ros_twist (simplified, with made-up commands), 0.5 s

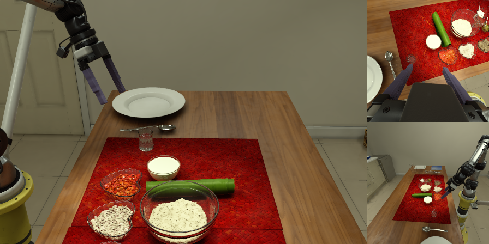R 274 180 208, 41 -19 -89, -36 -93 4, 80. Camera 495 -750 613, -3 89 -46, 100 3 -1

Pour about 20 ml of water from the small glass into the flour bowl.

twist: {linear: {x: 0.046, y: 0.122, z: -0.173}, angular: {x: -0.04, y: -0.25, z: -0.19}}
gripper: {position: 0.071}
